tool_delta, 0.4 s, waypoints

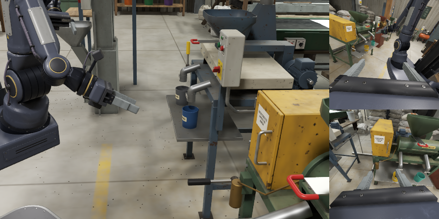R -80 396 888, 88 47 9, 19 -16 -97, 66. L -417 303 1411, 38 31 -87, -89 -15 -43, 110. Camera 1427, 1 42 91, 100 -2 0

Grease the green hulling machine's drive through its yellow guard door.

R534513666493473495483 L500500500
